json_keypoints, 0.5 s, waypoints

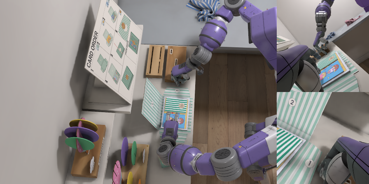R 529 -163 12, 1 17 -98, 100 -2 0, 0, tips 21 44 80, 18 47 124, 6 44 74, -10 40 66. L 535 105 40, -1 -46 -89, 2 89 -46, 86, tips 16 21 118, 21 -114 119, 5 -45 105, -13 -116 116. Base. Camera 475 878 1596, 14 -52 -84, -99 -11 -9
{"right": {"points": [528.2, -184.0, 130.5, 519.2, -162.8, 12.3, 539.2, -163.3, 12.4], "thumb": [21.0, 44.2, 80.1], "index": [17.7, 46.6, 124.1], "middle": [5.8, 43.8, 74.4], "ring": [-10.1, 40.3, 66.3]}, "left": {"points": [536.0, 161.0, 145.9, 536.1, 152.4, 15.0, 534.5, 58.5, 64.1], "thumb": [16.0, 21.3, 117.6], "index": [21.1, -114.5, 119.2], "middle": [4.8, -45.0, 104.9], "ring": [-12.6, -116.1, 116.4]}, "base": [0.0, 0.0, 0.000]}

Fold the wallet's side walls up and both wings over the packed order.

{"right": {"points": [529.1, -172.9, 128.9, 519.6, -151.7, 10.8, 539.6, -152.2, 10.8], "thumb": [21.2, 44.2, 80.7], "index": [17.4, 48.3, 124.4], "middle": [5.8, 43.8, 74.3], "ring": [-10.1, 40.3, 66.2]}, "left": {"points": [535.3, 145.8, 143.2, 535.1, 133.2, 13.8, 533.4, 45.3, 60.8], "thumb": [15.0, 20.8, 118.3], "index": [21.1, -114.0, 119.1], "middle": [5.7, -32.5, 87.6], "ring": [-12.7, -116.1, 116.2]}}
